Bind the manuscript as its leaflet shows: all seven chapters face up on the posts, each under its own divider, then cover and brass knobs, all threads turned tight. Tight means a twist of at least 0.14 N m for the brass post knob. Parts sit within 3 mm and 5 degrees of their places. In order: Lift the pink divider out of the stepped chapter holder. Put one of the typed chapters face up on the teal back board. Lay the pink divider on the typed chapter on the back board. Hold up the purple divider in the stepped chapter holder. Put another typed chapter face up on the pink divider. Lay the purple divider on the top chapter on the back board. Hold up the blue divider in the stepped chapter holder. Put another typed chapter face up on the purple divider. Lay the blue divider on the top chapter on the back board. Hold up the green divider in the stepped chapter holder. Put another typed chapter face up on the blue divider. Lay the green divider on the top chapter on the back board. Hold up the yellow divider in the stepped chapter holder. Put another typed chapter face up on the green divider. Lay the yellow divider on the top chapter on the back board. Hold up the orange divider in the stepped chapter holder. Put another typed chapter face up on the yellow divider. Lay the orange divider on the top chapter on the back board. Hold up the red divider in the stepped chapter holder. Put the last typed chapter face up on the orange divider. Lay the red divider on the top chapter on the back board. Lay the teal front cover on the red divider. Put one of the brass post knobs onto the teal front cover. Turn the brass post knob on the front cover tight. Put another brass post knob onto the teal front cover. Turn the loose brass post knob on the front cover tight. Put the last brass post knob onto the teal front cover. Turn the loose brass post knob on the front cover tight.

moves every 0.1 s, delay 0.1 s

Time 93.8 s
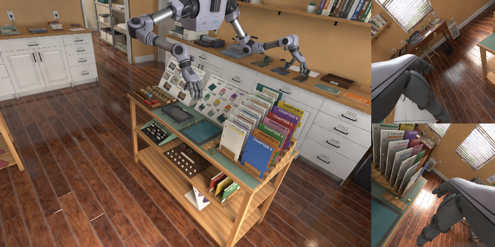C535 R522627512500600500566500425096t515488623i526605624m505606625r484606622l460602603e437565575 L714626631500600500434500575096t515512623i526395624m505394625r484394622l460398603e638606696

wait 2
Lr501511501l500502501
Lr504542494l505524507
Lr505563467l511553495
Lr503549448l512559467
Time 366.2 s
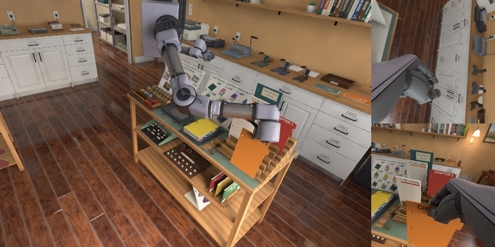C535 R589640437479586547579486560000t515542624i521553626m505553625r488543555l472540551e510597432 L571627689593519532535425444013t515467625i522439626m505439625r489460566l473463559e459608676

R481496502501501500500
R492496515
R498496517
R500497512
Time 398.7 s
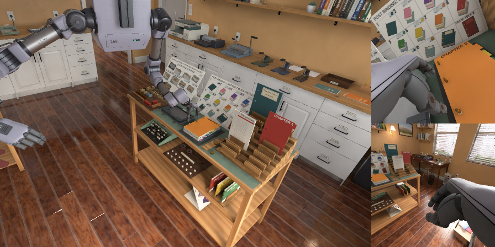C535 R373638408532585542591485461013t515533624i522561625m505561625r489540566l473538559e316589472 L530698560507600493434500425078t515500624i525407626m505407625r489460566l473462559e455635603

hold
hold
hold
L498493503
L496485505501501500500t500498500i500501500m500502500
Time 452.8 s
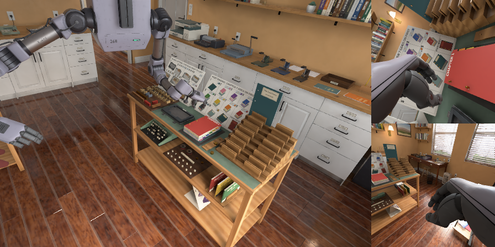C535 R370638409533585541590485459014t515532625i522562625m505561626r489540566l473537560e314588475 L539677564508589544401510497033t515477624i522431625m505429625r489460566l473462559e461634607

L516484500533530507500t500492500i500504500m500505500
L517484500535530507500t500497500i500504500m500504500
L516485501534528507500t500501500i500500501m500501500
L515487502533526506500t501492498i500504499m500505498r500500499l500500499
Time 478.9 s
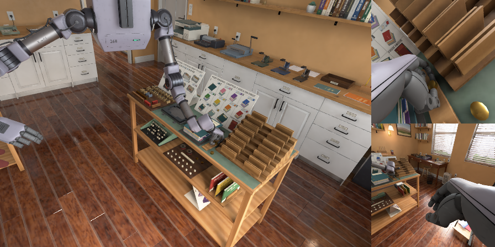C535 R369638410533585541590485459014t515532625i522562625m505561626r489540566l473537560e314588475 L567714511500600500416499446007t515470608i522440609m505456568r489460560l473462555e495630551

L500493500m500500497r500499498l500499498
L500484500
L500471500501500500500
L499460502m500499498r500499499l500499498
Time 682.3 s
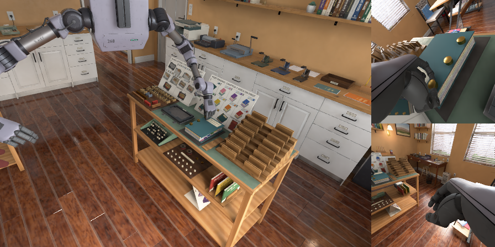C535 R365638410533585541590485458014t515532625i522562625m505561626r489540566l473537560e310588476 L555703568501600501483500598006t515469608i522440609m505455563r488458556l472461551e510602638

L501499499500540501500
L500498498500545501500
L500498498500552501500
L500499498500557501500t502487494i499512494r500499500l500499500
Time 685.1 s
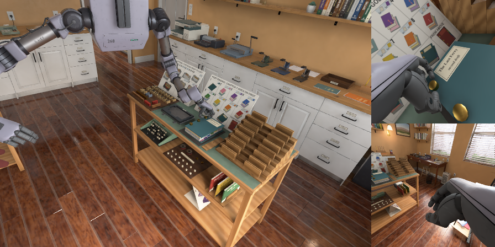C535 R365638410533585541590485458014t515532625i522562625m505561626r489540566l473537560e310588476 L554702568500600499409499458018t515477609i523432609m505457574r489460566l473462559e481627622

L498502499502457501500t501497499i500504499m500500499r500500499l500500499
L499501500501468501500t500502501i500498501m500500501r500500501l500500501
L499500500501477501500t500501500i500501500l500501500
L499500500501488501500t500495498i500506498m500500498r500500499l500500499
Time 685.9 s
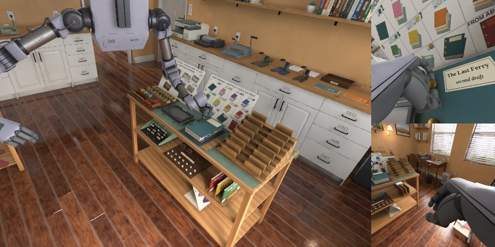C535 R365638410533585541590485458014t515532625i522562625m505561626r489540566l473537560e310588476 L553703568500600500452500412009t516471608i522437609m505456574r489460567l473462560e486634603

Lt500497498i499505498m500500499r500500499l500500499
Lt501492496i499511496m500500497r500500497l500500497
Lt501494497i499509497
Li500507498m500500497r500500497l500500497
L500500500m500500497r500500497l500500498
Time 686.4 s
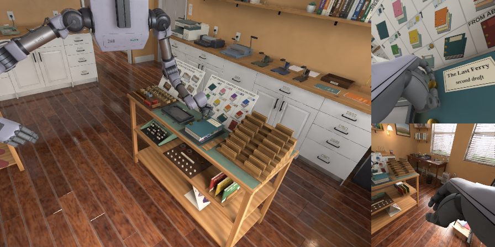C535 R365638410533585541590485458014t515532625i522562625m505561626r489540566l473537560e310588476 L553703568500600500453500412007t515470608i522438609m505456572r489460564l473462557e486634603

Lm500500497r500500497l500500498
Lm500500497r500500497l500500498
hold
Lm500500497r500499497l500499498
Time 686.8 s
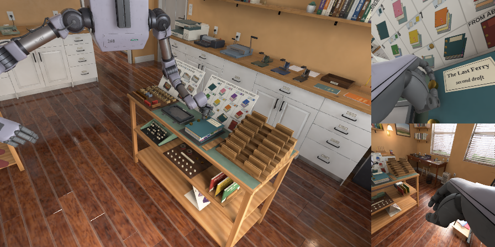C535 R365638410533585541590485458014t515532625i522562625m505561626r489540566l473537560e310588476 L553703568500600500453500412008t515470608i522439609m505456568r489460560l473462554e486634603

L500500501500514500500t501491497i499508496m500500497l500499498
L500501501500537500500i499509495m500500497r500499498
L501501502500555500500t502490496i499510495m500499498r500499498l500499499
L501500501500561500500t502487495i499512494m500499498l500499499
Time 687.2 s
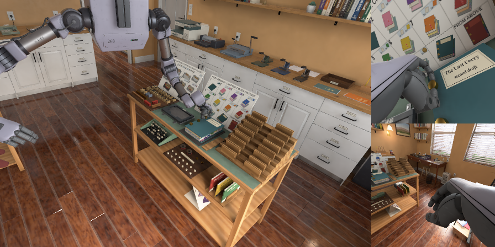C535 R365638410533585541590485458014t515532625i522562625m505561626r489540566l473537560e310588476 L554703568500600500427500432007t515470608i522439609m505456564r488459557l473461552e483633608

L501500501500562500500t503485494i499514493r500499499
L501500500500562500500t503483492i499516491l500499499
L501500500499561501500t503481491i499518490r500499500
L501500500499558501500t503479490i498519488
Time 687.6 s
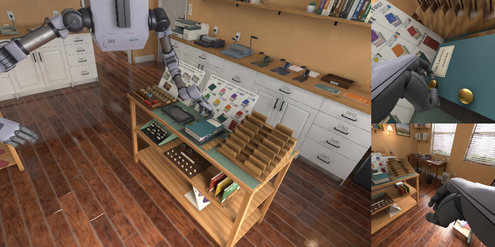C535 R365638410533585541590485458014t515532625i522562625m505561626r489540566l473537560e311588476 L554703568500600501401500515008t515470608i522439609m505455563r488457556l472460551e483623629

L500500500499553500500t503478489i498520487
L500500500499544500500
L500500500500535500500
L501500500500532501500
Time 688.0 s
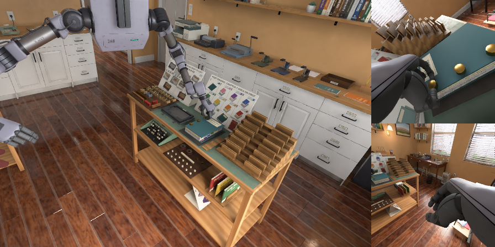C535 R365638410533585541590485458014t515532625i522562625m505561626r489540566l473537560e311588476 L554703568500600500434500575007t514469608i522439609m505455563r488457556l472460551e494611639

L501500500500531501500
L501500501501531500500
L501501501501531500500
L501501500501531501500
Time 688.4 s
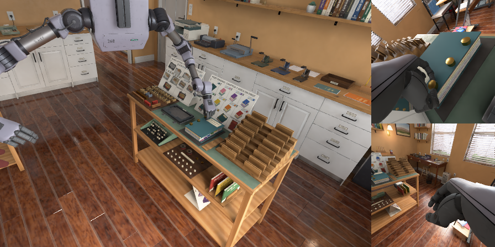C535 R365638410533585541590485458014t515532625i522562625m505561626r489540566l473537560e310588476 L555703568501600500474500596007t514469608i522439609m505455563r488457556l472460551e507604639

L500501500501534501500
L500500500500540501500
L500500499500545501500
L500500499500553501500
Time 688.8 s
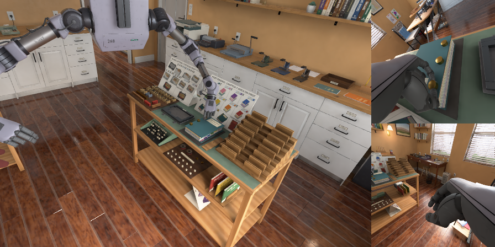C535 R365638410533585541590485458014t515532625i522562625m505561626r489540566l473537560e311588476 L554703567501600500525500597007t514469608i522439609m505455563r488457556l472460551e518600633

L499500499501557500500t504481491i499518489
L499500499501542500500t502492497i500508496
L500499500501519501500t500501500i500500501
Li500499500
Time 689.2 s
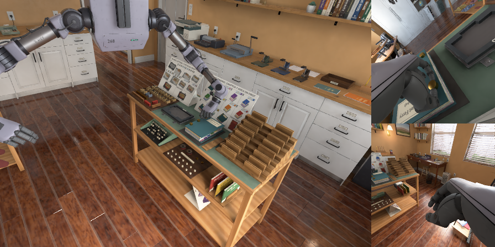C535 R365638410533585541590485458014t515532625i522562625m505561626r489540566l473537560e310588476 L554703567501600499578500562008t515470609i522439609m505455563r488457556l472460551e520610619

L500499500501498500500t500499500i500500499
L500499501500479500500t500499499i500500499
L500499501500456500500t500501500i500499500
L500499502500447500500t500505499i501494500m500500501
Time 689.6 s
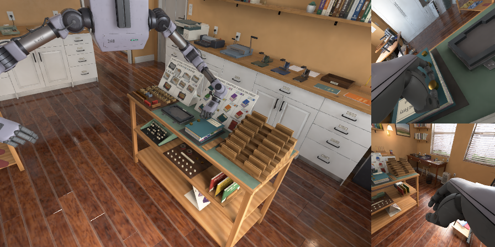C535 R365638410533585541590485458014t515532625i522562625m505561626r489540566l473537560e310588476 L554703567500600500566500575010t514471609i522438609m505455563r488457556l472460551e520609621

L500500502500448500500t501508500i501491500m500501505r500502504l500501504
L500500501500453499500t501506500i501493500m500502507r500503506l501503505
L500500500499460499500t501502500i500497500m500501507r500503507l501502506
L499499499498466499500m500500506r500501506l500501504
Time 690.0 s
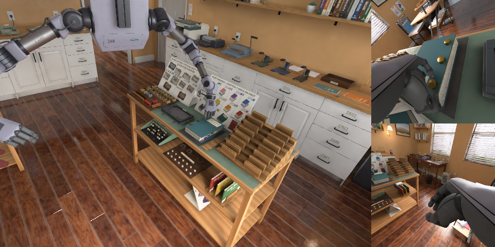C535 R365638410533585541590485458014t515532625i522562625m505561626r489540566l473537560e310588476 L554703568500600502501498600020t515478608i523429609m505457569r489460561l473462555e517600634

L499500499499468499500i500501500l500500503
L499500500499468499500m500500503l500500502
L499500500499468499500r500500501
L499500500499468499500
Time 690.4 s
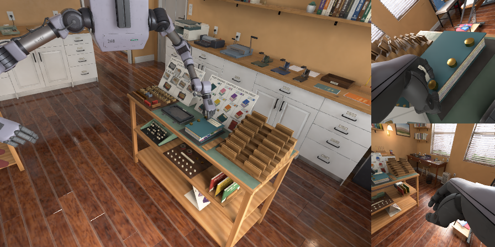C535 R365638410533585541590485458014t515532625i522562625m505561626r489540566l473537560e310588476 L554702568499600501456499590019t515478608i523430609m505457574r489460565l473462559e505604639

L500501500500468499500
L500501500500464499500
L500501499500455499500
L499501500500446499500
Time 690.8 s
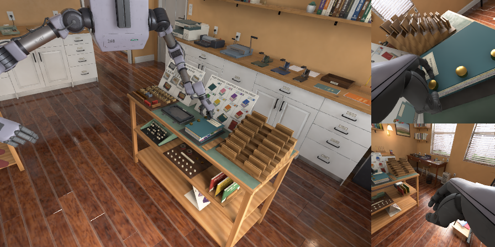C535 R365638410533585541590485458014t515532625i522562625m505561626r489540566l473537560e310588476 L554702568499600500418499558019t515478608i523430609m505457574r489460566l473462559e493612638

L499500499500440499500
L500499500500438499500t500498500i500502500
L500500499501437500500t501497499i500503499
L499501499501440500500t501500500i500500501
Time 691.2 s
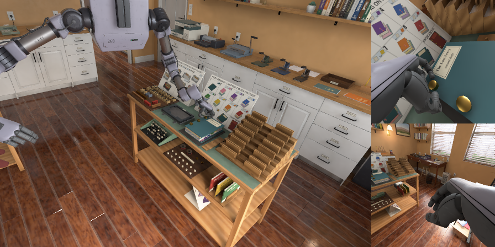C535 R365638410533585541590485458014t515532625i522562625m505561626r489540566l473537560e310588476 L554702569500600499403499476018t515477608i523431609m505457574r489460566l473462559e482625626

L498502499501448500500t500499500i500500501
L498502500502457500500t500494499i499506498m500500498r500500499l500500499
L499501500502469501500t500499501i500501500m500499500r500500501l500500501
L499500499501480501500t500498500i500503499r500499500l500500501
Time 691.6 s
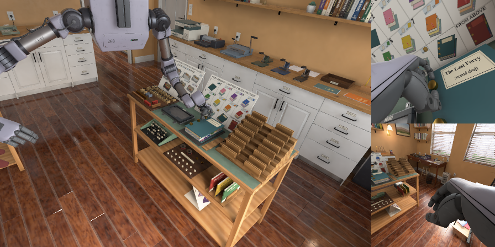C535 R365638410533585541590485458014t515532625i522562625m505561626r489540566l473537560e310588476 L554703568501600499441500419012t516473607i523435608m505457573r489460565l473462559e483633608

L500500500501489501500t501492497i500508497m500500498r500499498l500500498
Lt499500500i500501501m500500501r500501500l500500499
Lt499502501i500498502m500500501r500501501
L500500500500500500500t501495498i500505498m500501500r500501500
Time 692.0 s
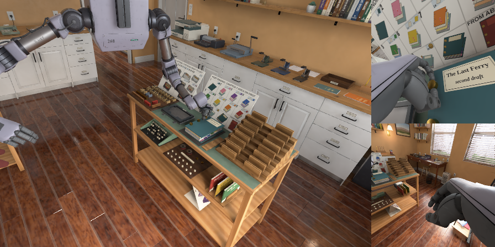C535 R365638410533585541590485458014t515532625i522562625m505561626r489540566l473537560e310588476 L553703568500600500452500412010t515471607i522437609m505456574r489460565l473462558e486634603

Lt502484494i499515492m500500497r500500497l500500498
Lt503478490i499520488
L500499500500507500500i499518489m500500497r500500497l500500497
L500500501500529500500i498519489m500500497r500500497
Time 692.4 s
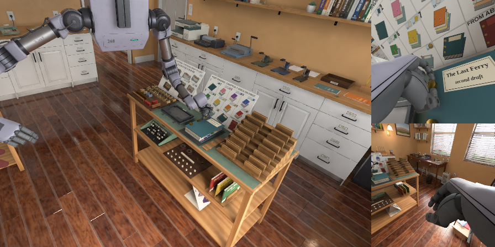C535 R365638410533585541590485458014t515532625i522562625m505561626r489540566l473537560e310588476 L554703568500600500452500412006t515469607i522439608m505456571r489460563l473462557e486634603

L501500502500550500500m500500497l500500498
L501500502500560500500m500500497r500500497l500500498
L501500501500562500500m500500497r500499497l500499498
L501500501499563501500
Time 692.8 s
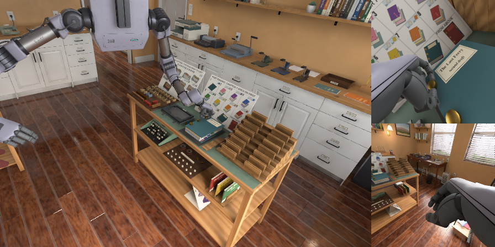C535 R365638410533585541590485458014t515532625i522562625m505561626r489540566l473537560e310588476 L554703568500600501407500464006t514469608i522439609m505456567r489460559l473462554e481630616

L501500501499562501500m500500497r500499498l500499498
L501500500499560501500
L501500500499556500500
L501500500499546500500t504480489m500499498r500499499l500499499
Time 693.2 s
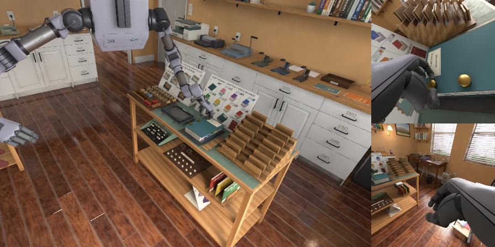C535 R365638410533585541590485458014t515532625i522562625m505561626r489540566l473537560e311588476 L554703568500600501412499547006t514469608i522439609m505456564r488459557l473461552e487617635

L501500500499538500500
L501500500500533501500
L502500500501532501500r500499499
L502500500501532501500
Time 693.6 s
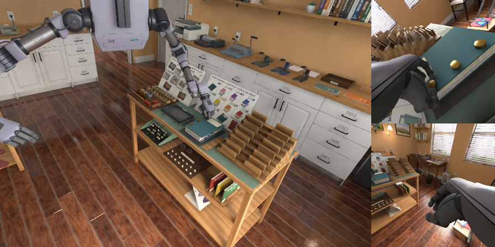C535 R365638410533585541590485458014t515532625i522562625m505561626r489540566l473537560e311588476 L554703568500600500450500586007t514469608i522439609m505455562r488458556l472460551e498609639

L501500500501531501500
L501500500501531501500
L501500500501533501500
L501500499500540501500
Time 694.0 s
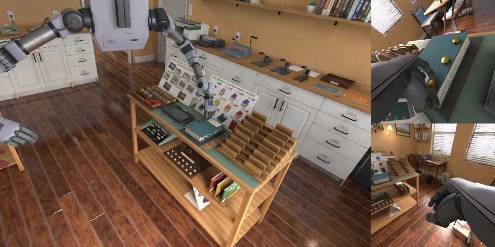C535 R365638410533585541590485458014t515532625i522562625m505561626r489540566l473537560e311588476 L555703568501600501491500600007t515469608i522439609m505455562r488457555l472460551e512601637

L500500498500547501500
L500500498500552500500
L500500498500558500500t504481490i499518489l500499500
L499500498500546501500t502490496i499509496
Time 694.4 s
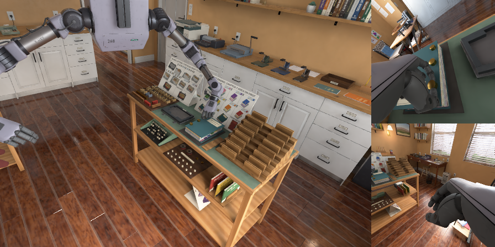C535 R365638410533585541590485458014t515532625i522562625m505561626r489540566l473537560e310588476 L554703567501600500556500583007t515469608i522439609m505455562r488457555l472460551e520604627

L500500498501525501500t500501500i500501500l500501500
L500500499i500499500l500501500
L499499499501500500500t500499500i500501500
L500499500500484500500t500499500i500500499
